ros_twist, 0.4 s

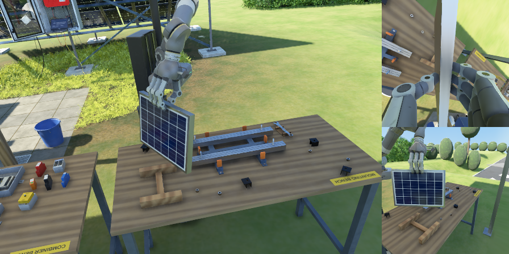R 318 -620 401, -19 -33 -93, -46 -80 38, 20, tips 0 -25 175, 30 18 177, 0 18 177, -30 18 177. Base. Camera 788 -1500 869, -33 79 -51, 94 33 -9

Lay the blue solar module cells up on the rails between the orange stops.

twist: {linear: {x: 0.167, y: 0.154, z: -0.002}, angular: {x: 0.00, y: 0.01, z: 0.63}}
gripper: {position: 0.004}
thumb: {thumb_x: 0.000, thumb_y: 0.000, thumb_z: 0.000}
index: {index_x: 0.000, index_y: 0.000, index_z: 0.000}
middle: {middle_x: 0.000, middle_y: 0.000, middle_z: 0.000}
ring: {ring_x: 0.000, ring_y: 0.000, ring_z: 0.000}
cmd_vel: {linear: {x: 0.000, y: 0.000}, angular: {z: 0.000}}
